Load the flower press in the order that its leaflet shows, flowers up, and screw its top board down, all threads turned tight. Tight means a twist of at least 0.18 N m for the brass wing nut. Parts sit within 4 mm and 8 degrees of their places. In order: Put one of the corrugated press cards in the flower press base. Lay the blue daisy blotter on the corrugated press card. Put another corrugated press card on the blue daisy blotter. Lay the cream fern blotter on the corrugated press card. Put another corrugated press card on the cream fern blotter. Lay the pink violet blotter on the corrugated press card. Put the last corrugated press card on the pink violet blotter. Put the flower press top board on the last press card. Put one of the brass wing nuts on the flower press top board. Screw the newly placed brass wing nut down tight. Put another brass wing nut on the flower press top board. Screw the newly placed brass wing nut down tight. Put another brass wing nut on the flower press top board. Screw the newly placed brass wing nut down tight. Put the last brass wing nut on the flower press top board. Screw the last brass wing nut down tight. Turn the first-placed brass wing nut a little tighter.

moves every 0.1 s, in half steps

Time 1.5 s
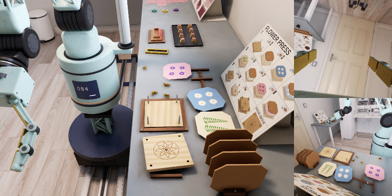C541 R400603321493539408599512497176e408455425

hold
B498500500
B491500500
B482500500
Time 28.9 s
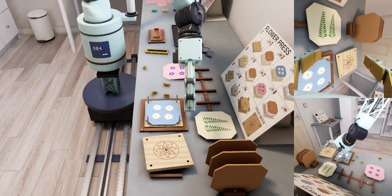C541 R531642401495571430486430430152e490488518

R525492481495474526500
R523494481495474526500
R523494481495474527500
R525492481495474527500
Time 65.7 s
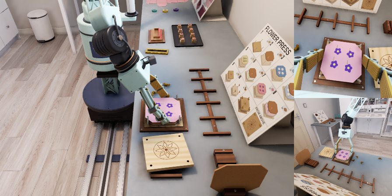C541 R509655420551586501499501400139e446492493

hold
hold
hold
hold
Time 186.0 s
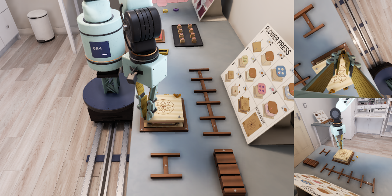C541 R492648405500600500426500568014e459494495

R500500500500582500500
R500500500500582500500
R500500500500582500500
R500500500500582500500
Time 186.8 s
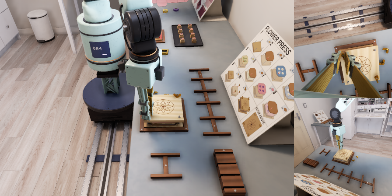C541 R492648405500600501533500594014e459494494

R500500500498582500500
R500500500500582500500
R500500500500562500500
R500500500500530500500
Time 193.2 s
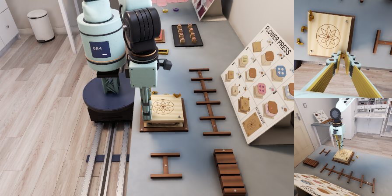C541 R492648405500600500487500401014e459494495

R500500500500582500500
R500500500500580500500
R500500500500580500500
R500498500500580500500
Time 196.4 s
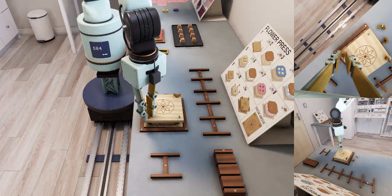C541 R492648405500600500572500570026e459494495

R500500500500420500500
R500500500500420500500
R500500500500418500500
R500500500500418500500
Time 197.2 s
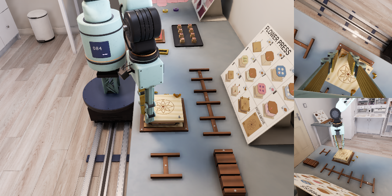C541 R492648405500600500457500590037e459494495

R500500500500420500500
R500500500500420500500
R500500500500418500500
R500500500500418500500
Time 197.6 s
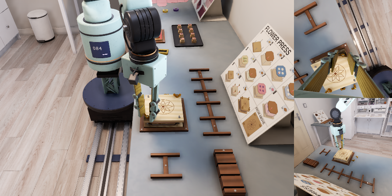C541 R492648405500600500413500548037e459494495

R500500500500420500500
R500500500500420500500
R500500500500420500500
R500500500500420500500
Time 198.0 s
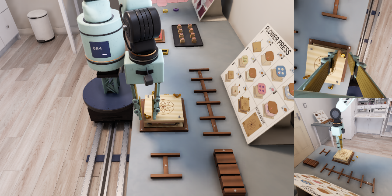C541 R492648405500600500401500489037e459494495

R500500500500420500500
R500500500500418500500
R500500500500420500500
R500500500500442500500
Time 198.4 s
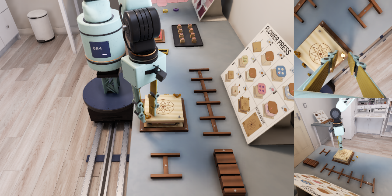C541 R492648405500600500420500439037e459494495

R500500500500474500500
hold
hold
R500500500500502500476
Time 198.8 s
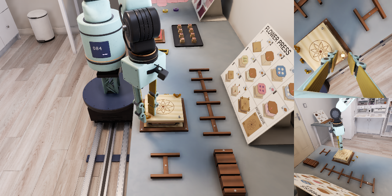C541 R492648405500600500428500431037e459494495

hold
R500500500500504500500
R500500500500510500500
R500500500500536500500
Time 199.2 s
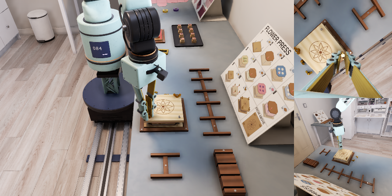C541 R492648405500600500423500436014e459494495

R500500500500566500500
R500500500500578500500
R500500500500580500500
R500500500500580500500
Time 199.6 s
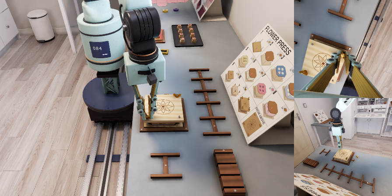C541 R492648405500600500401500489014e459494495

R500500500500580500500
R500500500502580500500
R500500500502580500500
R500500500500580500500
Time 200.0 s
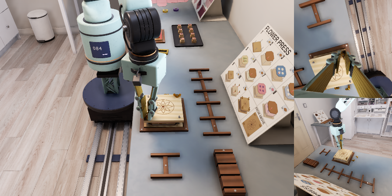C541 R492648405500600501412500548015e459494494

R500500500498578500500
R500500500500580500500
R500500500500580500500
R498498500500580500500
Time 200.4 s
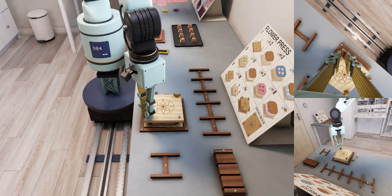C541 R492648405500600500454500589016e459494495

R498498500500580500500
R500498500500582500500
R500498500500582500500
R500498500500580500500
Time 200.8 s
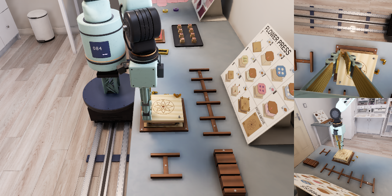C541 R492648405500600500513500599018e459494495

R500498500500580500500
R500498500500576500500
R500498500498546500500
hold
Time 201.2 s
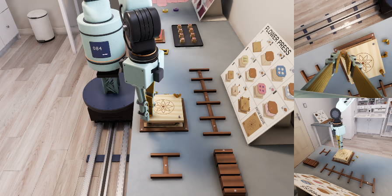C541 R492648405500600500552500586019e459494495

R500498500500504500500
hold
R500498500502504500520
hold
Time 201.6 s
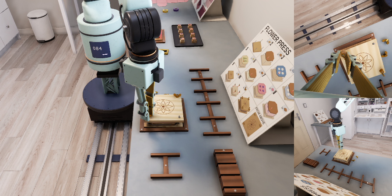C541 R492648405500600501552499585019e459494495

hold
hold
R500502500
hold
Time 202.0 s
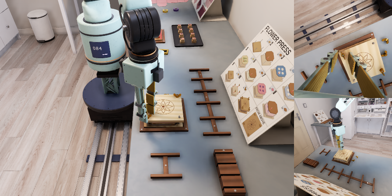C541 R492648405500600500553500585039e459494495

hold
hold
R500500500498464500500
R500500500500430500500
R500500500500418500500
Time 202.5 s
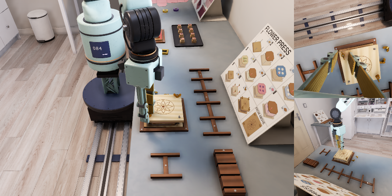C541 R492648405500600500529500596039e459494495

R500500498500418500500
R500498500500418500500
R500500500500418500500
R500502500500418500500
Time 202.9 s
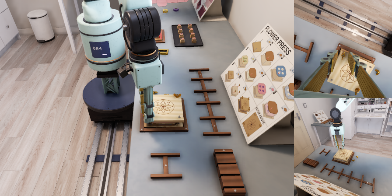C541 R492648405500600500468500595039e459494495

R500500500500418500500
R500500500500420500500
R500500500500418500500
R500500500500418500500
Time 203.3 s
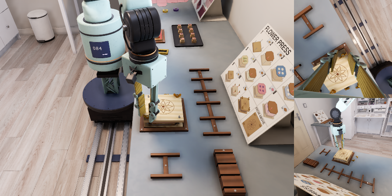C541 R492648405500600500418500558039e459494495

R500500500500424500500
R500500500500454500500
hold
hold
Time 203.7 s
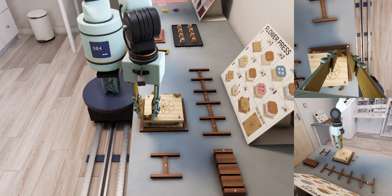C541 R492648405500600500403500525039e459494495

R500500500500500500500
hold
hold
R502478508500492500503
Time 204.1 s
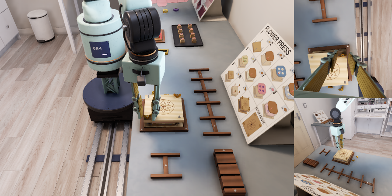C541 R492648405500600500403500524039e459494495

R503456514500484500500
R505438525498476500500
R507436535500472500500
R509438553500468500500
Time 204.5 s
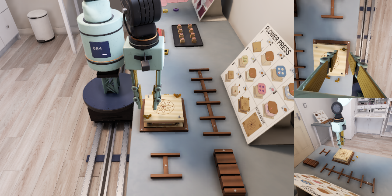C541 R493637411500600499400500508042e458485502

R511448563500466500500
R515466574500466502500
R516486580502468502500
R517508582502466502500
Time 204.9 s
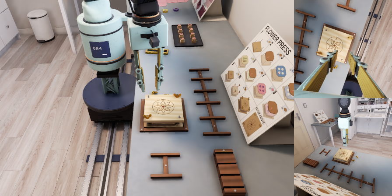C541 R496629424501600497401500485042e458473515

R514524581502466502500
R515540576502466500500
R512554569502466500500
R510564559502466502500
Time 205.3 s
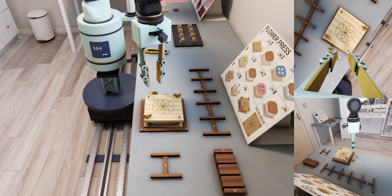C541 R499637443501600496410499457042e461470521

R508570549502468502500
R505566534504474501500
R503554524506478501500
R503532514506486501500
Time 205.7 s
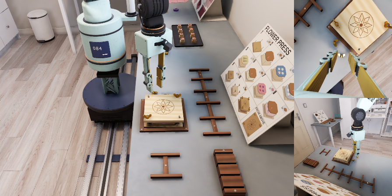C541 R501651451500600498421499439042e466474518

R502518508504492499500
hold
R500502500500500500500
hold
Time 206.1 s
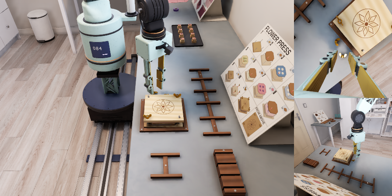C541 R501653452500600500423500436042e467476516

hold
R498512500500502500500
R498524502
R500528502500502500500
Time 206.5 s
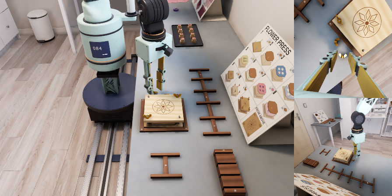C541 R501656452500600500422500437042e467477515

R500524500
R500518500
R500512500
hold
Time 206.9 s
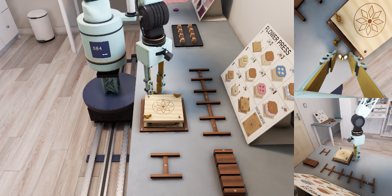C541 R501660452500600500422500437042e469480513

R500502500
R500500500500500500484
hold
hold
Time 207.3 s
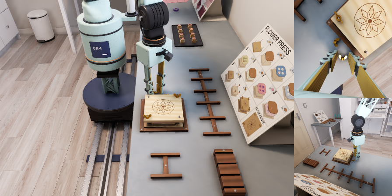C541 R501660452500600500422500437035e469480513

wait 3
R500500500500500500495
hold
hold
R498486500491500496500
R498474498480500490500
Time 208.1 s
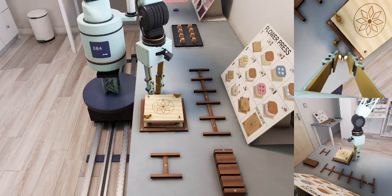C541 R501660452500600499422500437031e468478514

R495462497471500486500
R497464495466500484500
R494462493468500484500
R496464491468500482500
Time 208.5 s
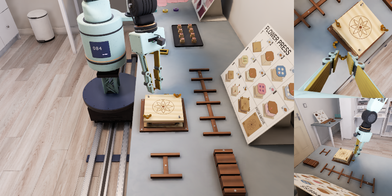C541 R500651451512596475422494438031e462468524

R493468487470500482500
R494470483469500480500
R494474479471498477500
R492480473472498475500
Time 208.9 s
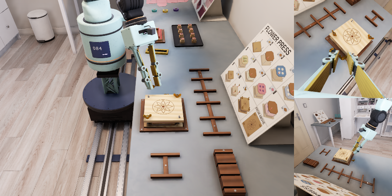C541 R498645447526585455421492440031e457464527

R494486469474498475500
R493494467474496475500
R493504467472496473500
R493510465472496471500
